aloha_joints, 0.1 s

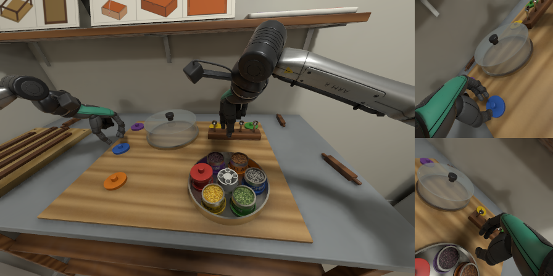R joints 114 29 -73 101 -116 88 -120, 593 -7 118, 1 3 -100, 98 18 2, 25, tips 15 27 124, 23 67 125, 6 67 125, -10 41 63, -22 39 57. L joints 113 78 -81 96 92 -64 -1, 607 380 65, 0 0 -100, -94 33 0, 26, tips 15 -26 125, 24 -67 125, 6 -67 125, -10 -40 66, -22 -39 60. Torso joints 92. Base. Camera 250 10 328, 81 10 -58, 10 -99 -4
[1.965, 1.357, -1.406, 1.670, 1.613, -1.122, -0.022, 0.27, 0.015, -0.026, 0.125, 0.024, -0.067, 0.125, 0.006, -0.067, 0.125, -0.010, -0.040, 0.066, -0.022, -0.039, 0.060, 1.988, 0.505, -1.282, 1.770, -2.022, 1.528, -2.098, 0.26, 0.015, 0.027, 0.124, 0.023, 0.067, 0.125, 0.006, 0.067, 0.125, -0.010, 0.041, 0.063, -0.022, 0.039, 0.057, 0.092, 0.000, 0.000, 0.000]

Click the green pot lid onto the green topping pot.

[1.964, 1.357, -1.406, 1.669, 1.613, -1.122, -0.023, 0.27, 0.015, -0.026, 0.124, 0.024, -0.067, 0.125, 0.006, -0.067, 0.125, -0.010, -0.041, 0.066, -0.021, -0.039, 0.060, 1.985, 0.513, -1.282, 1.608, -2.015, 1.456, -2.253, 0.27, 0.015, 0.026, 0.124, 0.023, 0.067, 0.125, 0.006, 0.068, 0.125, -0.010, 0.041, 0.065, -0.021, 0.039, 0.059, 0.092, 0.000, 0.000, 0.000]
